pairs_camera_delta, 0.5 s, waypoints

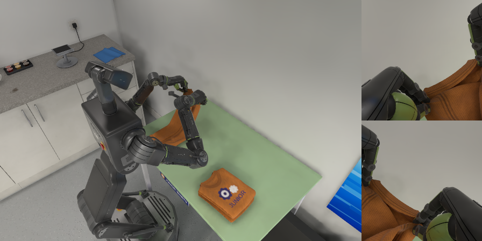R 109 -111 1486, 27 36 89, 60 -79 13, 0, tips 15 37 124, 21 49 125, 4 48 124, -13 47 122, -27 49 109. L 27 -188 1577, 49 57 66, -77 64 3, 0, tips 16 -39 124, 21 -52 126, 3 -51 124, -13 -47 122, -28 -49 109. Base. Camera 1986, -4 -73 -68

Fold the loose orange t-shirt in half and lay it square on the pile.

R: position x=-9 y=-35 z=-39 rotation rx=+2.6 ry=+2.4 rz=-2.7 thumb thumb_x=+5 thumb_y=+42 thumb_z=-24 index index_x=-3 index_y=-25 index_z=-14 middle middle_x=+1 middle_y=-9 middle_z=-5 ring ring_x=+0 ring_y=+1 ring_z=+0 little little_x=-1 little_y=+0 little_z=+0 | L: position x=-9 y=-35 z=-40 rotation rx=+0.2 ry=+0.1 rz=-0.1 thumb thumb_x=+5 thumb_y=-41 thumb_z=-24 index index_x=-2 index_y=+26 index_z=-13 middle middle_x=+1 middle_y=+9 middle_z=-5 ring ring_x=+0 ring_y=+0 ring_z=+0 little little_x=+0 little_y=+0 little_z=+0 | base forward=-1 left=+0 turn_left=+0.0
